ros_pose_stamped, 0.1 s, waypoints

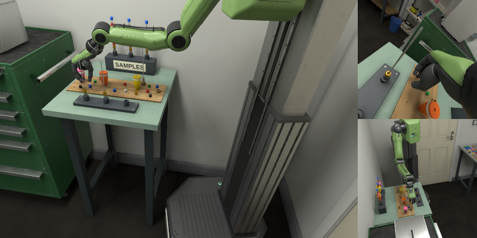R 604 -278 68, -4 -5 -100, 97 -25 -3, 17, tips 15 31 125, 24 63 126, 6 63 125, -10 40 66. Base. Camera 360 676 548, -14 -80 -59, -99 13 7
pose: {position: {x: 0.6044, y: -0.2778, z: 0.0679}, orientation: {x: 0.790, y: 0.612, z: -0.032, w: 0.005}}
gripper: {position: 0.0172}
thumb: {thumb_x: 0.0154, thumb_y: 0.0306, thumb_z: 0.1247}
index: {index_x: 0.0238, index_y: 0.0628, index_z: 0.1257}
middle: {middle_x: 0.0064, middle_y: 0.0629, middle_z: 0.1251}
ring: {ring_x: -0.0101, ring_y: 0.0404, ring_z: 0.0658}
base: {forward: 0.0000, left: 0.0000, turn_left: 0.000}

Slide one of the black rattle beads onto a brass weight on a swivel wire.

pose: {position: {x: 0.6315, y: -0.3057, z: 0.0604}, orientation: {x: 0.746, y: 0.660, z: -0.066, w: 0.052}}
gripper: {position: 0.0169}
thumb: {thumb_x: 0.0152, thumb_y: 0.0301, thumb_z: 0.1248}
index: {index_x: 0.0238, index_y: 0.0622, index_z: 0.1257}
middle: {middle_x: 0.0064, middle_y: 0.0628, middle_z: 0.1251}
ring: {ring_x: -0.0102, ring_y: 0.0403, ring_z: 0.0650}
base: {forward: -0.0007, left: 0.0000, turn_left: 0.000}
